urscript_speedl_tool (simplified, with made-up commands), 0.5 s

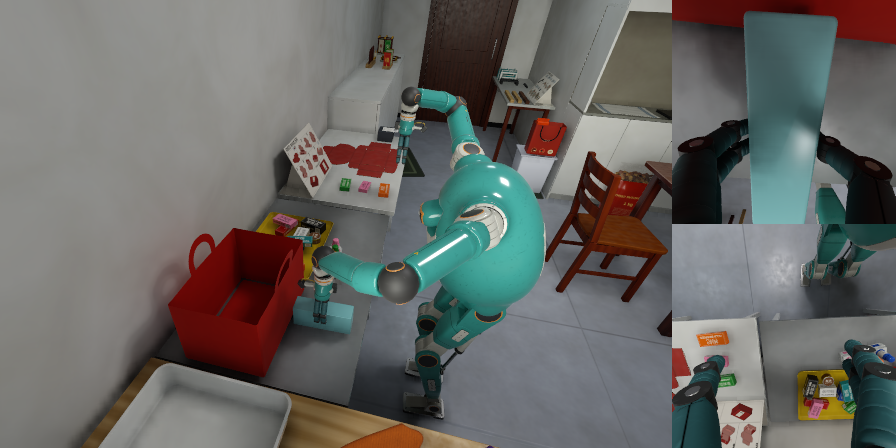R 299 594 1402, 0 100 0, -24 0 -97, 126, tips 0 -75 146, 12 74 147, -12 74 147. L -15 913 809, 0 100 1, 20 -1 98, 52, tips 0 34 145, 12 -35 147, -12 -35 146. Base. Camera 986, 2 57 82, 100 -3 0

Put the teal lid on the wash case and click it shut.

right: speedl(in_tool([0.000, 0.000, 0.000, 0.00, 0.00, 0.00]), a=5)
right: rq_move(0)
right: set_thumb([0.000, 0.000, 0.000])
right: set_index([0.000, 0.000, 0.000])
right: set_middle([0.000, 0.000, 0.000])
left: speedl(in_tool([-0.008, 0.114, -0.105, 0.00, 0.00, 0.63]), a=5)
left: rq_move(180)
left: set_thumb([0.000, 0.000, 0.000])
left: set_index([0.000, 0.000, 0.000])
left: set_middle([0.000, 0.000, 0.000])
set_base([0.000, 0.000, 0.000])
